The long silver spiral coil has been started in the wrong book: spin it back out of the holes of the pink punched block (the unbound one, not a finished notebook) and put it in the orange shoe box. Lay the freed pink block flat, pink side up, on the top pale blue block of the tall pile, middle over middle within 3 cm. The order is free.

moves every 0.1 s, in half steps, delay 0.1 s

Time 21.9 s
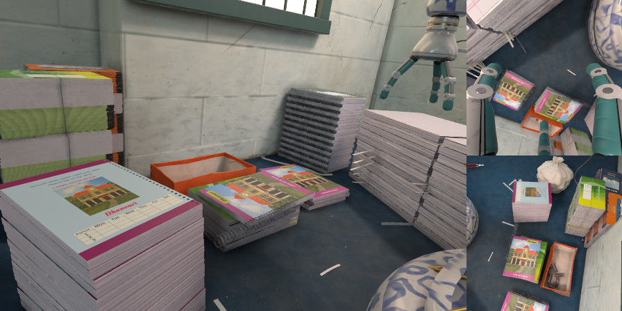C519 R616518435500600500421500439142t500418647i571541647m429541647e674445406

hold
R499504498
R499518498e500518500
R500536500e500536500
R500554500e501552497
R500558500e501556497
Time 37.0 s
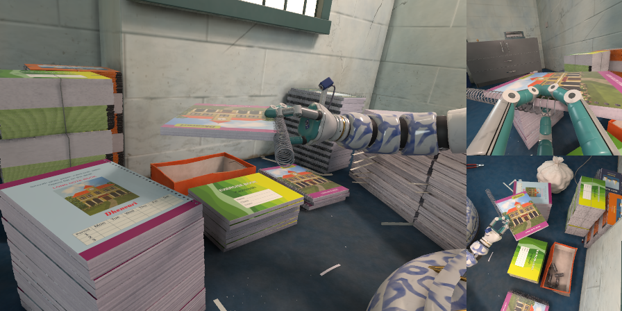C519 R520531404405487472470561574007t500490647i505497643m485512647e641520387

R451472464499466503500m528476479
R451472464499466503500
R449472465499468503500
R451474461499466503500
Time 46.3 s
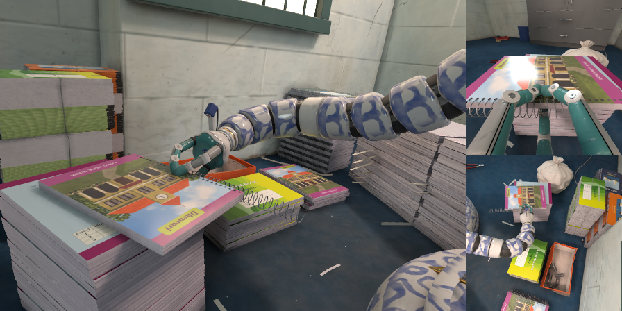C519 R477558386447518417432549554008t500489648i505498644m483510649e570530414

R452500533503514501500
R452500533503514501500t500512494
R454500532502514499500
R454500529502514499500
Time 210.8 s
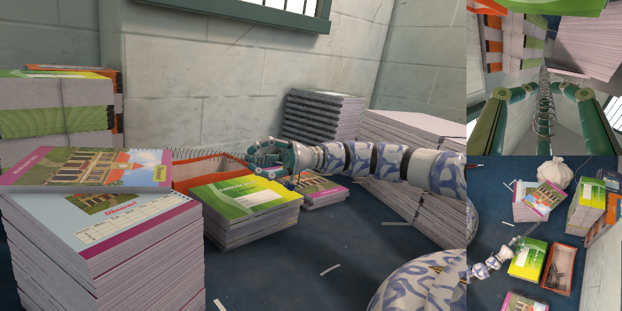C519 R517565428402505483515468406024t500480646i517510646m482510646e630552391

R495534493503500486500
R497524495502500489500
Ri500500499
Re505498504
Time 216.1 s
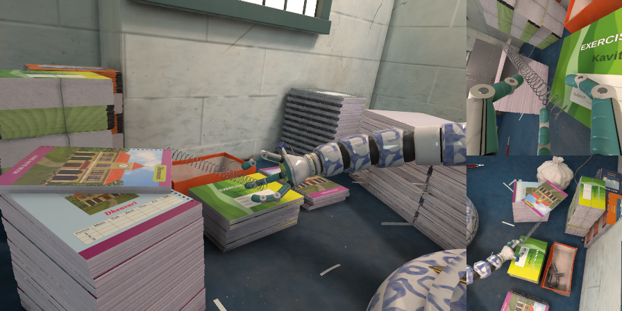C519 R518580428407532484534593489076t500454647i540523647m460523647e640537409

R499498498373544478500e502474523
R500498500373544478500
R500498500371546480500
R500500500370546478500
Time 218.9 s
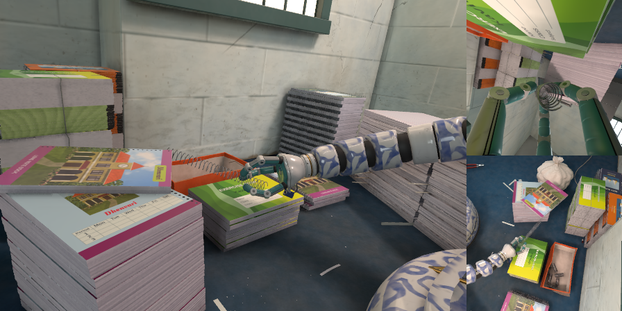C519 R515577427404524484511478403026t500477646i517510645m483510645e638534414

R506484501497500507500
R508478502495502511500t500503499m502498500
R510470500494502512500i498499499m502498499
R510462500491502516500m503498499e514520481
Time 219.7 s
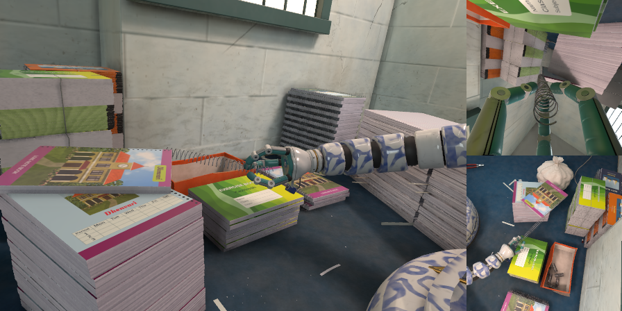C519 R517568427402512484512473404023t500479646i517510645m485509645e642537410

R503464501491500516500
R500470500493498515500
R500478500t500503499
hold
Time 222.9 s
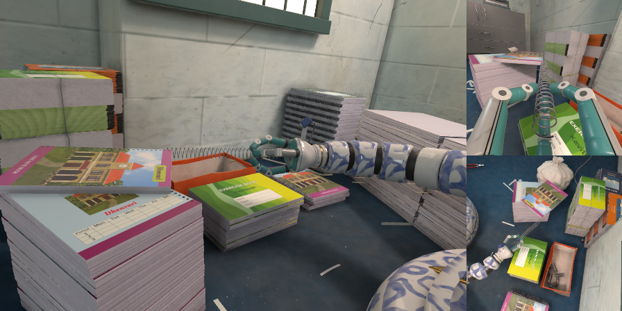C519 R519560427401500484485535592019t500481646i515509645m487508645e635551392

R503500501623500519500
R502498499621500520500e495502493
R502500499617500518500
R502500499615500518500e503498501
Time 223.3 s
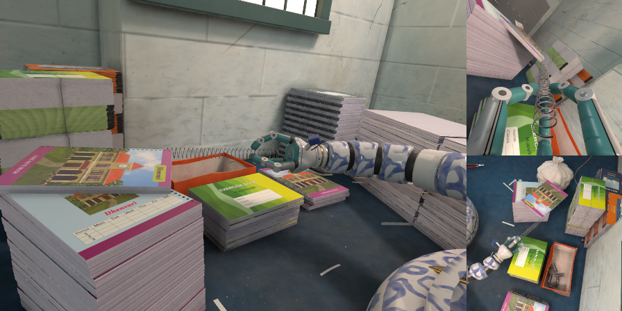C519 R519560428401500483485456589019t500481646i515509645m487508645e633552390

R500500500613500516500
R500498500612500517500e505498504
R500498500612500517500
R502498499612502517500e506500501
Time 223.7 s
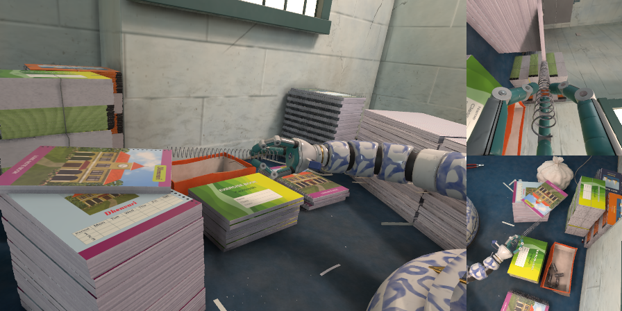C519 R519560428401500483492413549019t500481646i515509645m487508645e633552390

R502498499612502517500
R502500499612500517500e504498499
R503500501612500517500e501500502
R503498501613500519500e502500503
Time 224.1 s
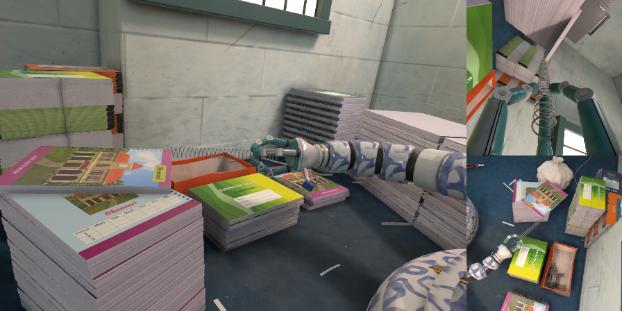C519 R519560428401500484502401486019t500481646i515509645m487508645e633552390

R502498499613500519500i489492494m512491492e503500501
R502498499612500517500
R500500500612500517500e500500500
R500500500602500517500
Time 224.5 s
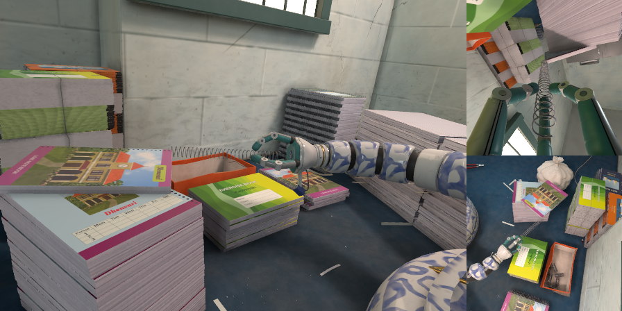C519 R520560428401500484512431429019t500481646i515509645m486507645e633552390

R500498500570500513500
Rm513494493
hold
hold
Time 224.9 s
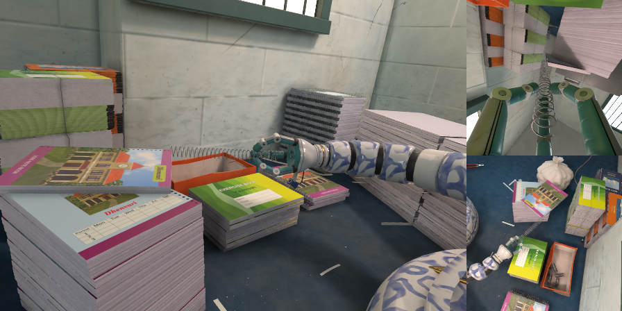C519 R520560428401500484516471406019t500481646i515509645m486507644e633552390

hold
R500500500502500499500
R502500499501500497500
R502498499501500494500
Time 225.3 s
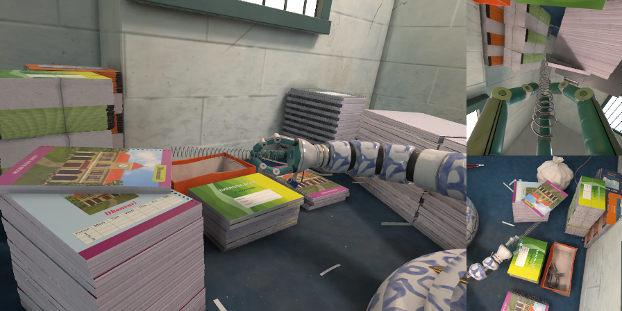C519 R520560428401501484515472405019t500481646i515509645m487508644e633552390

R502498499499500491500
R500498500500500490500e517486515
R500500500499500488500
R499498498500500490500
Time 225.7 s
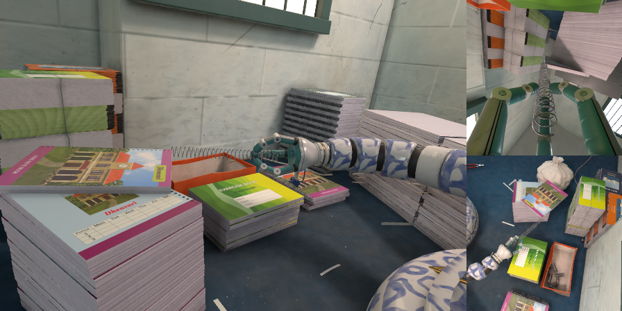C519 R520561428401505484514471405019t500481646i515509645m487508644e635551391

R500496500500500490500
hold
hold
hold
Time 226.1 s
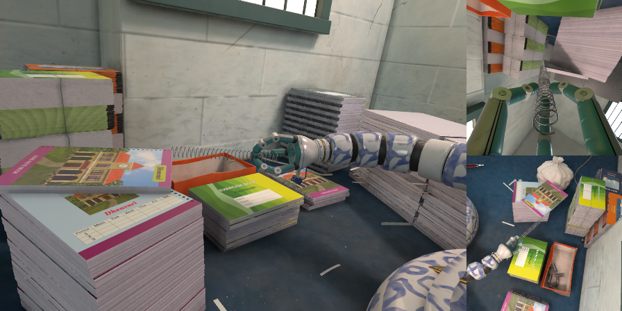C519 R520561428402511484512470405018t500481646i516509645m488508644e637548393

hold
R501496494507504495500
R502492489515508490500
R503486483523512484500t501511495m511493494
R505482482528516481500
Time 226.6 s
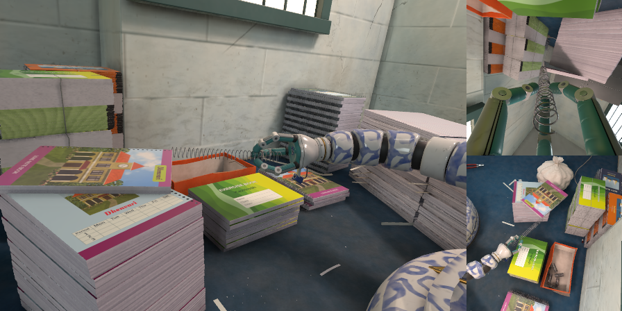C519 R520560427402514486510473404018t500481646i516509645m488508644e639547393

R503478476531516478500
R502480474533514477500e546436517
R499476474532512480500e531438520
R500478476531510481500e520444515
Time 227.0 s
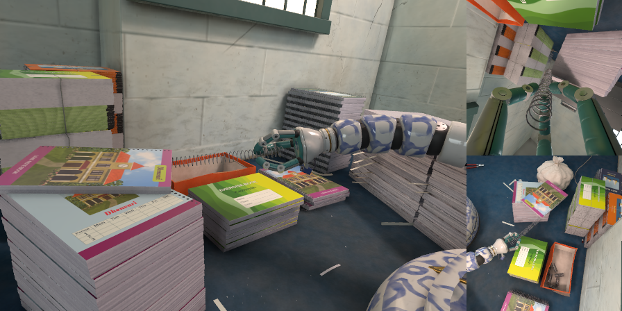C519 R521558424404528498499489401018t500482645i516508645m488508644e647538394

R498480480531504486500
R496484488535498488500
R499492491546488490500
R502498496562478491500
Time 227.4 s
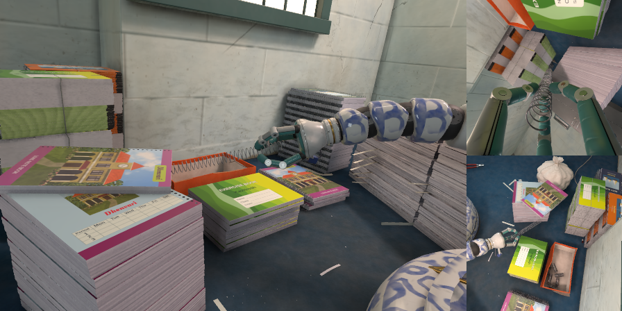C519 R521555421408538508496512401018t500482645i516508645m488508644e649529397

R501498497572470491500t501511495m510493494e510454542
R499498498578468492500e505468528
R501500497578468492500e503482515
R502500499578468492500t501511495i488493494e504478517
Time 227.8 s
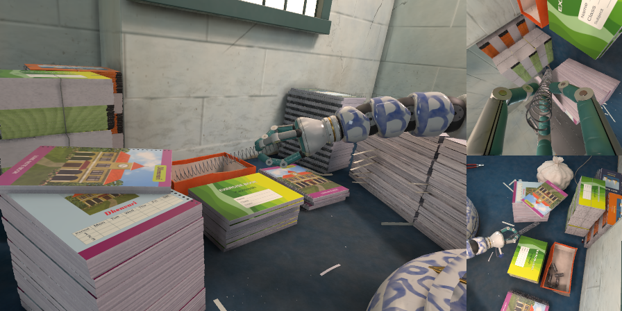C519 R521554421408539509513550415018t500482645i516508645m488508644e651522403

R502500499576468494500t501511495m509493494e503480518
R500500500569470494500t501511495
R500500500548480496500t501510495
R500498500525490497500t501510495i487493493
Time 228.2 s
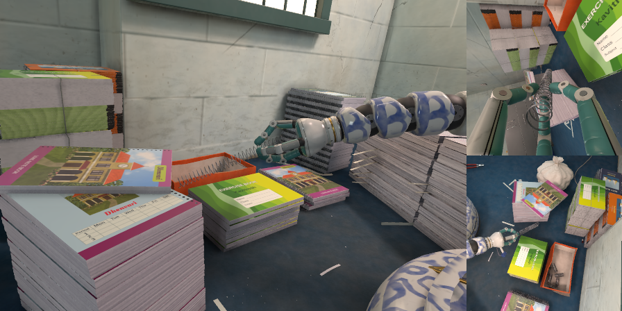C519 R521555421408539509527578443018t500482645i516509645m487508644e651519405

Rt501510495
Rt501510495
Rt501510495
Rt501510495
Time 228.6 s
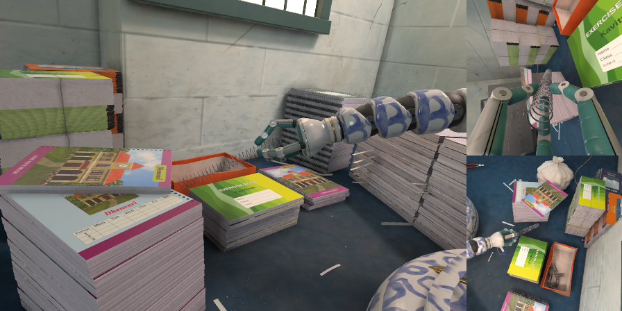C519 R521555421408539509531583453018t500483645i515509645m487508644e651517407

R497500507496502501500t501510495e499508498
R494500516484506501500t501510495e494514499
R490500531467512501500t501510496m510494495e486518505
R484500547446518503500t501510496e479522512
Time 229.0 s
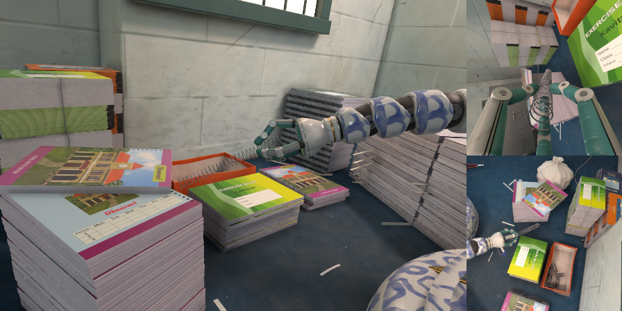C519 R521555422408539509530582450018t500483645i515509645m487508644e651518407

R480502563429524503500t501509496e468534513
R477504572416528502500t501510495i488491493
R474502581411532501500t501510495m511494494
R473504584408532501500t501509495
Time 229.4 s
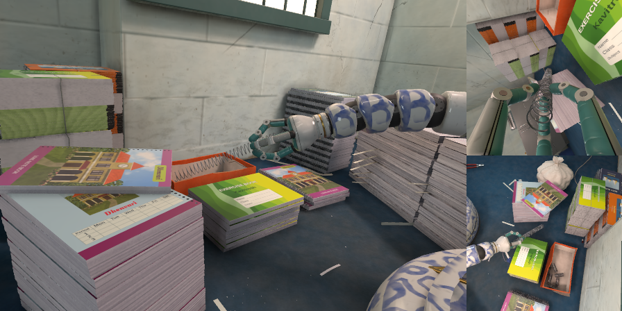C519 R518555432408540505520558421018t500483645i515509645m487508644e646523408

R472504585407534499500t501509495
R474510586407534496500t501509496i488492494
R473510584409534495500t501509496e441496555
R473514584408536493500t501509496
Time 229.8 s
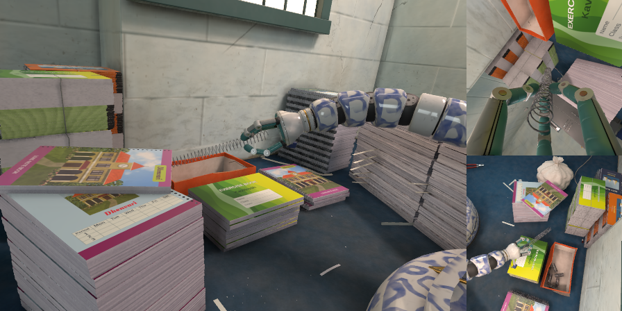C519 R513557446409541500503507400018t500483645i515509645m487508644e635529413

R470514584409536492500t501509496i487492493
R474516586408538491500t501509496
R473516584410536489500t501509496
R474520586409538488500t501509496
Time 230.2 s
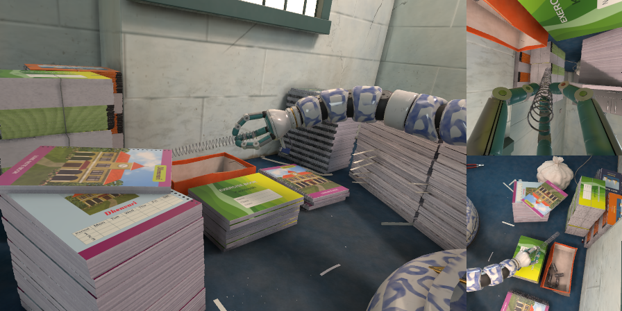C519 R508559460410543495484454413018t500483645i515509646m487508644e624528423

R473520584413538487500t501509496m511494494
R474522579417536485500t501509496
R475520573422534486500t501509496
R479522568429532486500t501509496
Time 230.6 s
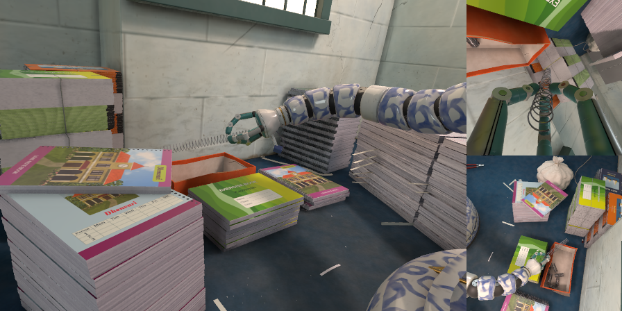C519 R504563474411544490465419453018t500483645i515509646m487508644e612525433

R481518560439528486500t501509496e427452546
R485514545453522489500t501509496e439456535
R489508530467516491500t501509496
R495502518t501509496
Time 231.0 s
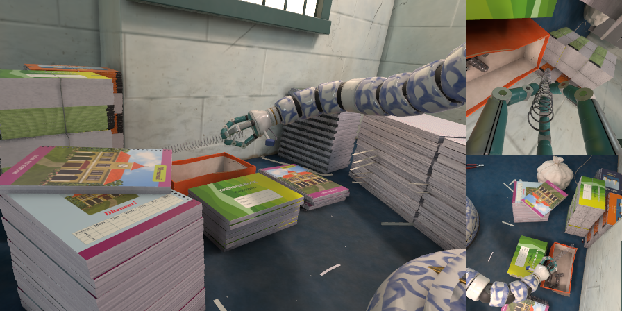C519 R500567484412545487455411493018t500483645i515509646m487508644e599518441

Rt501509496
Rt501509496
R500500500t501509496
Rt501509496m511495494
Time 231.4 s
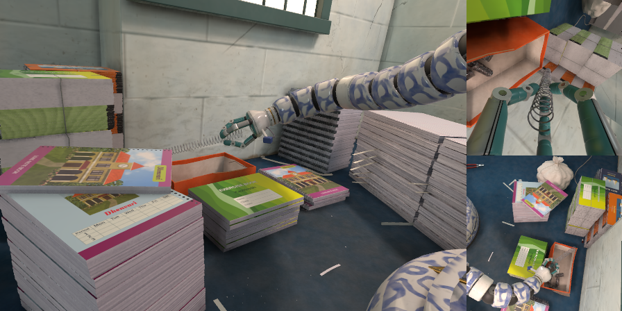C519 R500568487412546487453412501018t500483645i515509646m487508644e596516443

Rt501509496
Rt501509496
Rt501509496
Rt501509496
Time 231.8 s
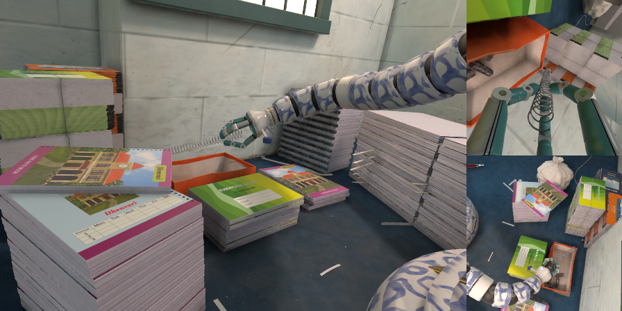C519 R499568487413547487453412501018t500483645i515509646m487509644e596516443

Rt501509496
Rt501509496
Rt501509496
Rt501509496
Rt501509496
Rt501508496
Rt501508497i487493493m510495495
R497508502501500494500t501505498i490494495m507496496
R491524504502498489500t501504499i493496497m505497498
R485536506504496481500t501503499i494496497m504498498
R480542506504496478500t501503499i495497498m503499499
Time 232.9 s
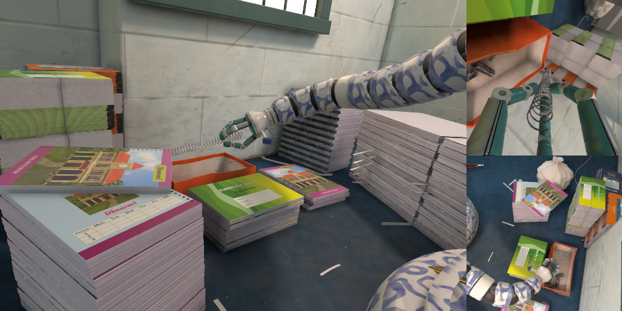C519 R499571487414550487450414500019t500481646i515509646m487509645e592514444

R480544506505496475500i496497498m503499499
R482546505505496475500t501502499m502499499
R482548505505498475500i497497498
R483546507506500477500
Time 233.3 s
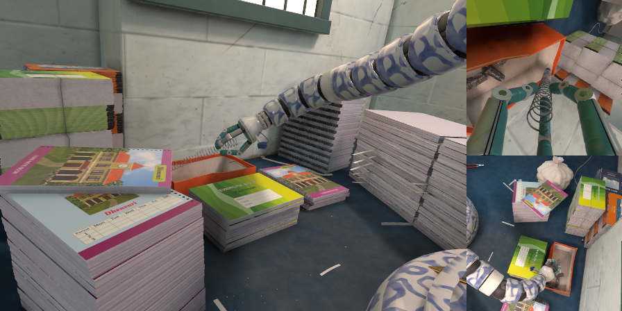C519 R496578488421559486440420498019t500481646i515509646m487509645e583508446

R490542517504506478500
R497534527504512481500m502499499e453460520
R505532535503520483500e462466519
R506528540504522485500
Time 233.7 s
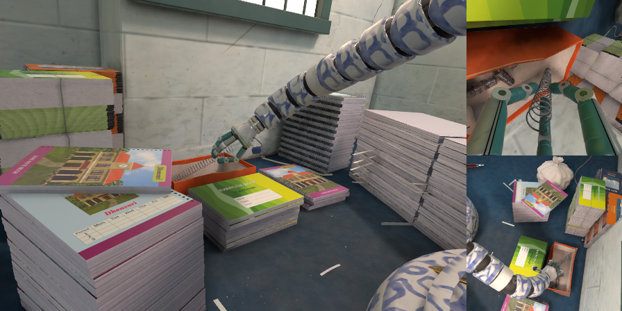C519 R494586491428569488431428498020t500481646i516509645m486509645e573502450

R509532538504524488500i497498499
R506532540506524491500i498499499
R503532537507524495500
R506536537508524497500
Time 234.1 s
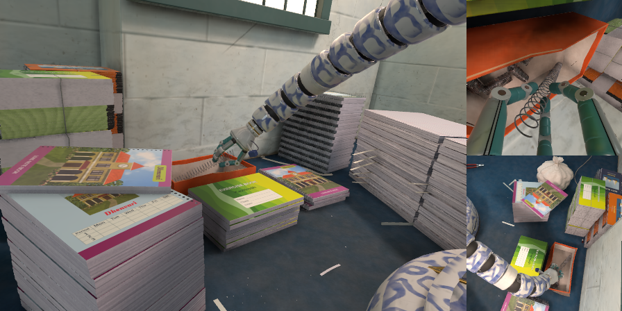C519 R496592498432573499427432506021t500480646i516509645m486510645e570500452

R507536531506522498500
R505530528504520499500i498499500m503496498
R502516520503514501500
Ri500501501m504494497
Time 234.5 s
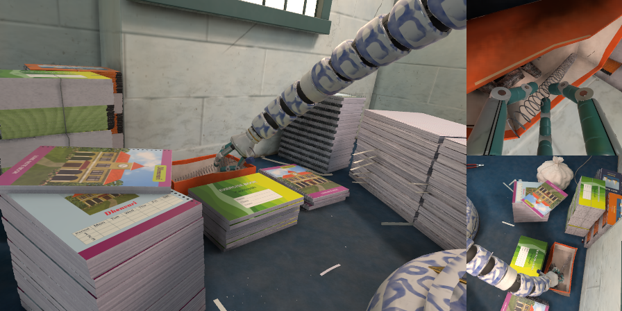C519 R497599504434574509427433513021t500480646i514508644m485512646e572504453

Ri501502501m503494498
R500498500t500503499i502502501m502495498
hold
hold
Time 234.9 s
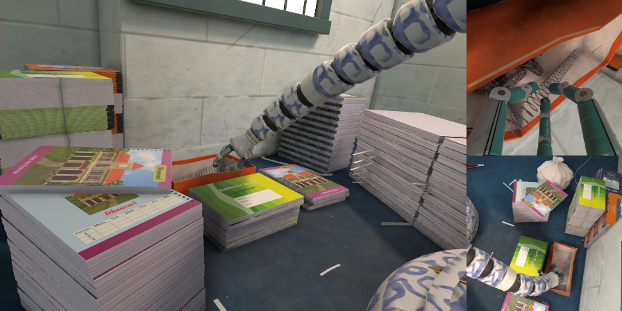C519 R497599505434574512427433515022t500479646i515509645m485511646e574506454

Rt500502499m501497499
Rt500501500i499500500m500499500
Rt500498500i501501500m499501500
Rt500496500i503502500m497502500
Rt500493500i507503500m494503500
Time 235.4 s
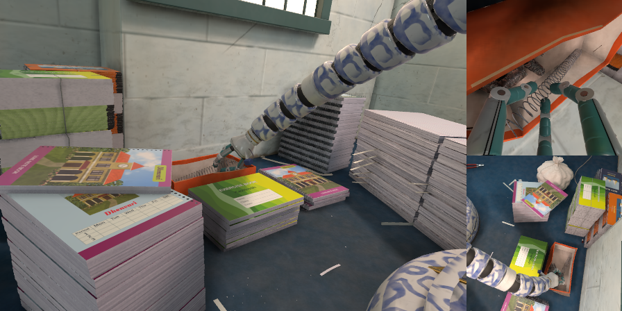C519 R497599505434574512427433515025t500478646i516510645m483512646e574506454

Rt500490500i510505501m490504500
Rt500493500i509504501
Ri506503501m494502501
hold
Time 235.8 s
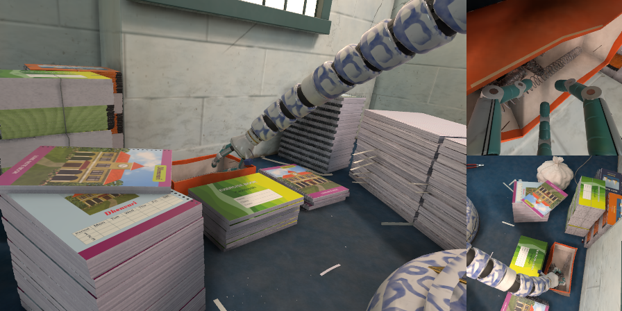C519 R497599505434574512427433515044t500469646i525515646m475516646e574506454

hold
Rm499500500
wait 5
R498496497
hold
hold
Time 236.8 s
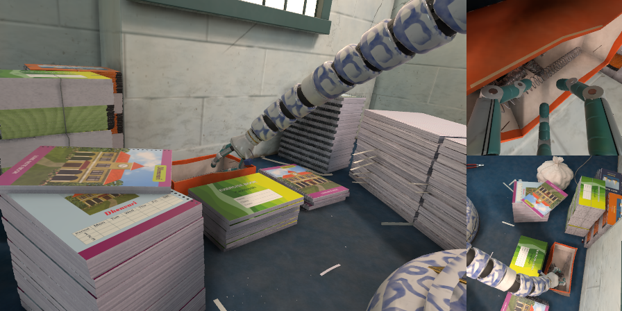C519 R497599505434574512427433515047t500468646i527516647m472516647e574506454

hold
R502490496502500499500e474474498
R502478496e462456497
R499468496e455442495
R498460497
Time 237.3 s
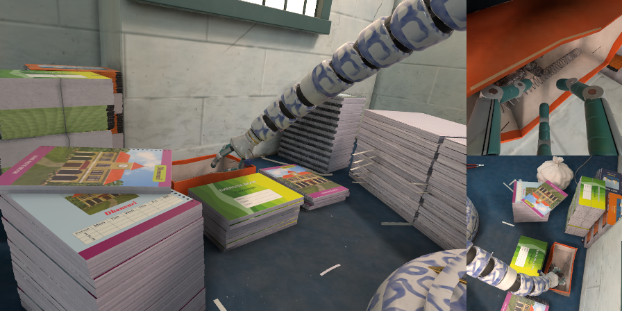C519 R497599505434574512427433515047t500468646i527516647m472516647e572504453

R497464492
R499466491
R496450488
R491426484
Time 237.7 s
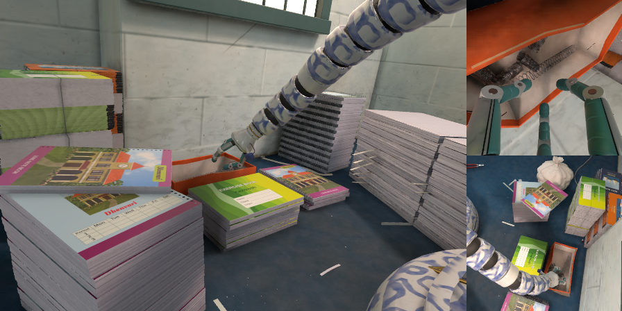C519 R497594505434574513427433515047t500468646i527516647m472516647e566495453

R489412474500496500500
R478406457498494501500e466384500
R469408438498490501500e469382497
R454414420498486501500
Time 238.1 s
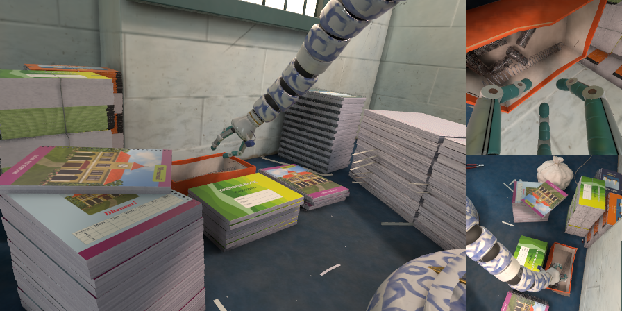C519 R496581501433573512428432513047t500468646i527516647m472516647e561479451

R443426403499482503500
R437436395499478503500
R438442400499478503500
R439446401499480503500
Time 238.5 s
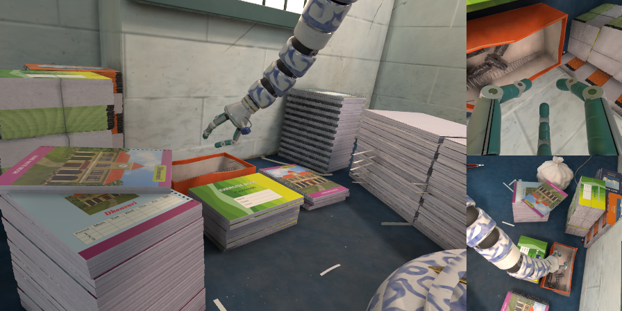C519 R487568487431572507428431507047t500468646i527516647m472516647e555462447

R435446399499480503500
R431446397501480504500
R428454392499478503500
R421458397499480503500
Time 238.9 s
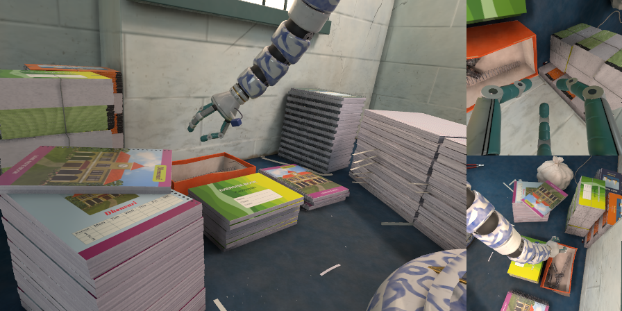C519 R477559469429571500429429499047t500468646i527516647m472516647e550453442

R414468401499482503500
R411480403499484503500e436500432
R407490404499486503500e430516417
R405494408499488503500e430528403
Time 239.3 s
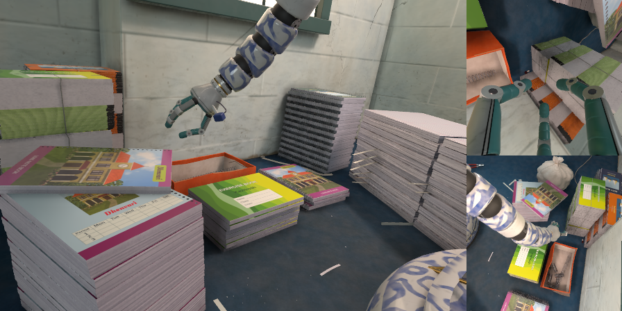C519 R461553450429569491431428491047t500468646i527516647m472516647e538449430

R402498412501490502500e428540392
R399498407501490502500e428536396
R395496408501490502500
R398498405499490503500
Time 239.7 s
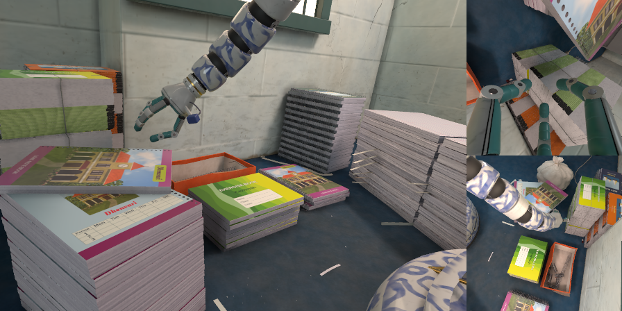C519 R446553437429569486432428487047t500468646i527516647m472516647e529453418

R404498414499492503500
R413496424499492503500
R432498437501494502500
R447498452501496502500
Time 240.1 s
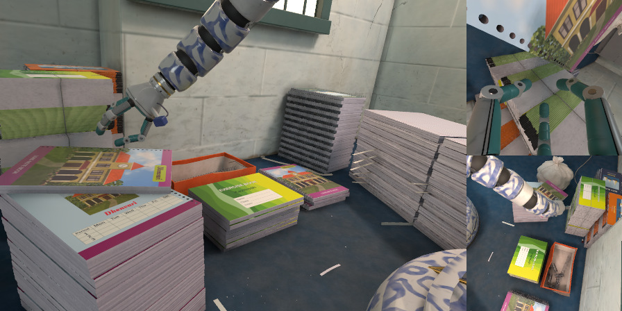C519 R428553420430569482434427483047t500468646i527516647m472516647e516458406

R467498470501498502500
hold
R495498496
hold
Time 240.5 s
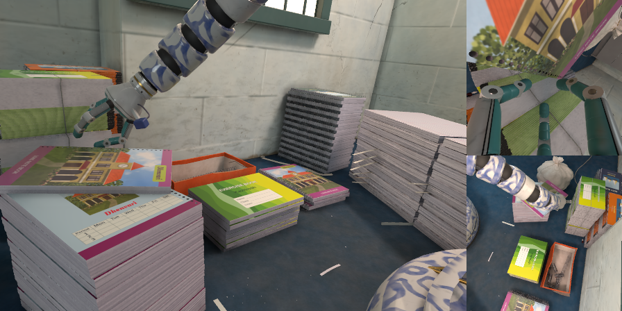C519 R423553415430569481434427481047t500468646i527516647m472516647e514459403

hold
hold
hold
R501498502
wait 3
R504498495
R508498487
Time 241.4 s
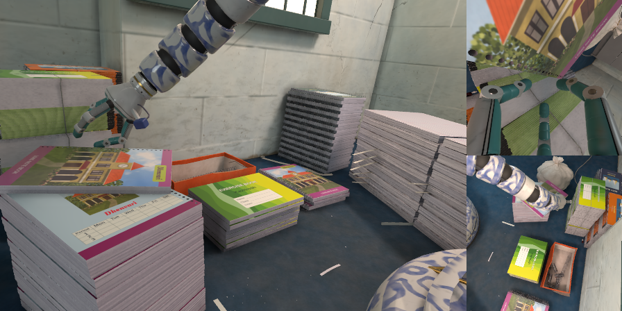C519 R423553416430568481434427481047t500468646i527516647m472516647e514459403

R511498480
R511498478
R513500474
R516500470
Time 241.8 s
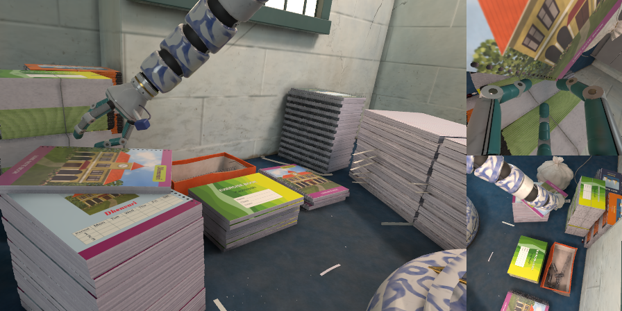C519 R424552413429568481434427481047t500468646i527516647m472516647e514458401

R516500460
R519500453
R520500447e510494459
R520498447e512494458
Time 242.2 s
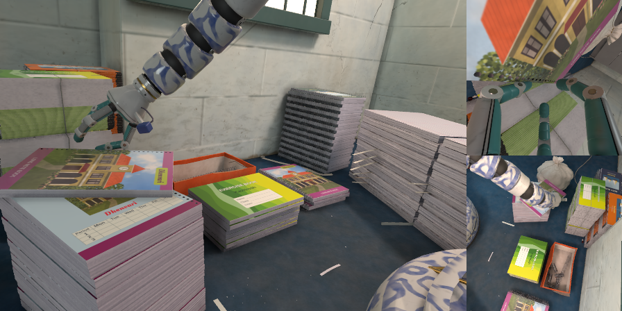C519 R427553407429568481434427481047t500469646i527516647m472516647e516456397

R518498446
R520498447t500499501
R520498447
R521500449
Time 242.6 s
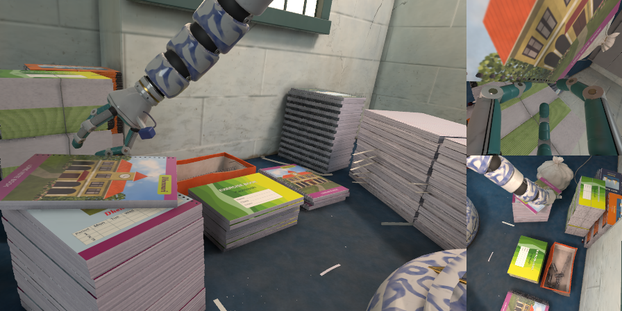C519 R430553399429568481434427481047t500468647i527516647m472516647e518454390

R517500454
R515500463
R509498472
R506498481t500500499
